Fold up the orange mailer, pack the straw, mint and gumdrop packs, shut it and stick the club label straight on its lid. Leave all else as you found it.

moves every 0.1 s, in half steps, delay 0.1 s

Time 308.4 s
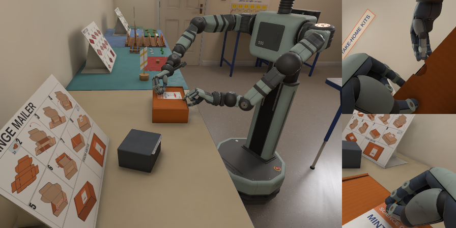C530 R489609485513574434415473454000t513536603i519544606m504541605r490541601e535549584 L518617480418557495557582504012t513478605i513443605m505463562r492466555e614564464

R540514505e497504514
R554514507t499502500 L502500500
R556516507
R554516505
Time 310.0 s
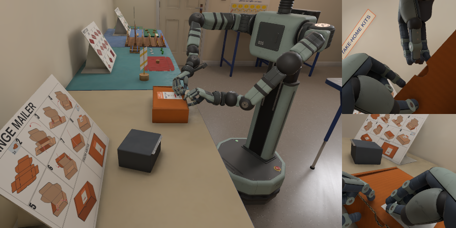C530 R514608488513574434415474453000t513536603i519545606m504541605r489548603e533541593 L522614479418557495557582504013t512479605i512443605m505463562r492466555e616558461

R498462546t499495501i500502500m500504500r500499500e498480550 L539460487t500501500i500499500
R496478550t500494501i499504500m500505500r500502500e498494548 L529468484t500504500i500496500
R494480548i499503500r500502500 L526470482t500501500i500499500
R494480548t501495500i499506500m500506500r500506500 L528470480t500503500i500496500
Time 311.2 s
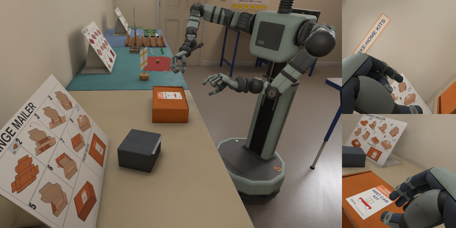C530 R511591518513574434415474454021t512523604i518556606m503556605r489557602e538533626 L540594469418557495557582504030t512490605i512431606m505463562r492466555e629540450

hold
R502498500
hold
hold
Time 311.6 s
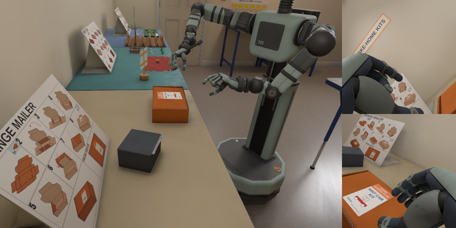C530 R510590520514574434415474454034t512516604i518563606m503563605r489564602e538533627 L540594468418557495557582504032t512491605i512431606m505463562r492466555e629540450

hold
R502500502 L504498500
hold
R502498502 L504498500
L504498500
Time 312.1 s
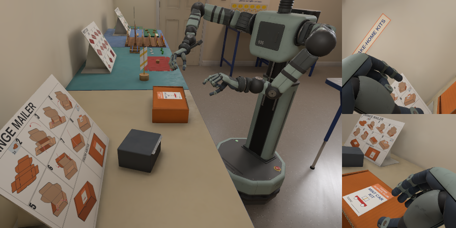C530 R510591520514574434415475454034t512516604i518563606m503563605r489564602e538533628 L540594468418557495557582504032t512491605i512431606m505463562r492466555e629540450

hold
hold
hold
hold
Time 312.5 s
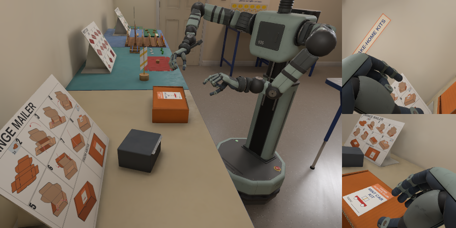C530 R510590521514574434415475454034t512516604i518563606m503563605r489564602e538533628 L540594468418557495557582504032t512491605i512431606m505463562r492466555e629540450

hold
hold
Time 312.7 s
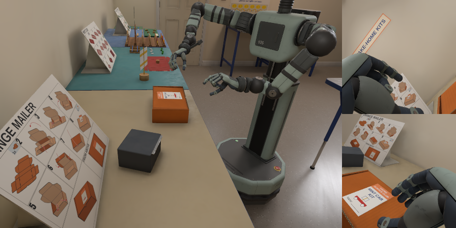C530 R510590521514574434415475454034t512516604i518563606m503563605r489564602e538533628 L540594468418557495557582504032t512491605i512431606m505463562r492466555e629540450

hold
R502500500
done
